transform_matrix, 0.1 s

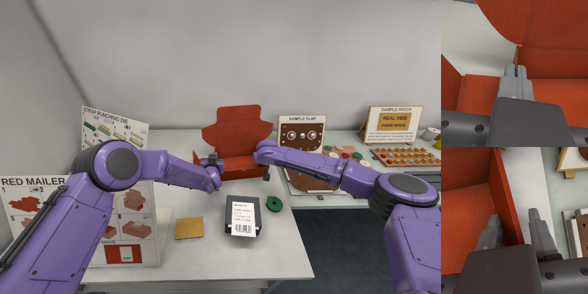R 679 -226 48, 59 -20 -78, -1 -97 24, 36. L 685 8 72, 94 -8 -34, -8 -100 0, 2. Base. Head -2 42. Camera 128 -1 630, 74 -3 -67, -4 -100 0
right matrix: 0.808 -0.008 0.589 0.679 0.135 -0.971 -0.198 -0.226 0.574 0.240 -0.783 0.048; gripper: 0.036
left matrix: 0.337 -0.081 0.938 0.685 -0.031 -0.997 -0.075 0.008 0.941 -0.004 -0.339 0.072; gripper: 0.002
base: 0.000 0.000 0.000
head: -0.035 0.738

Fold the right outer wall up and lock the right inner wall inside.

right matrix: 0.809 -0.019 0.587 0.684 0.138 -0.965 -0.222 -0.237 0.571 0.260 -0.779 0.028; gripper: 0.035
left matrix: 0.317 -0.080 0.945 0.687 -0.044 -0.997 -0.070 0.009 0.947 -0.019 -0.320 0.066; gripper: 0.000
